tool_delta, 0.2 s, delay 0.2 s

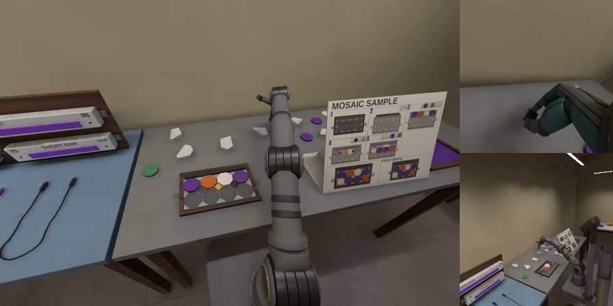R 211 453 715, -19 97 18, 67 -1 74, 8, tips 13 25 104, 13 53 105, 6 37 53. Base. Head -12 44. Camera 1345, 0 69 72, 100 0 0

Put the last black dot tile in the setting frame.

R512392484496500494492t501511497i502490497 B500500500
